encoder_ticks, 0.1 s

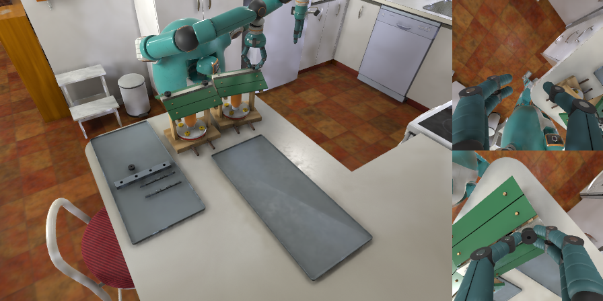R joints 126 19 -67 73 -69 102 -141, 377 126 264, 1 0 -100, 70 72 0, 16, tips 0 -17 144, 12 17 146, -12 16 145. L joints 153 101 -111 103 -61 110 -18, 343 399 318, 0 0 -100, 65 -76 0, 50, tips 0 34 146, 12 -33 146, -12 -33 146. Torso joints 472. Base. Camera 1319 -614 874, -61 39 -69, 53 85 0
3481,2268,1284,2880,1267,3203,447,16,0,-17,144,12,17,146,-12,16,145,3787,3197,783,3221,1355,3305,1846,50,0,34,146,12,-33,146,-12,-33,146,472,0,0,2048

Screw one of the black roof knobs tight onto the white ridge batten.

3492,2270,1260,2880,1284,3186,670,1,0,0,137,12,3,141,-12,3,141,3786,3197,783,3221,1354,3305,1846,50,0,34,146,12,-33,146,-12,-32,146,472,0,0,2048
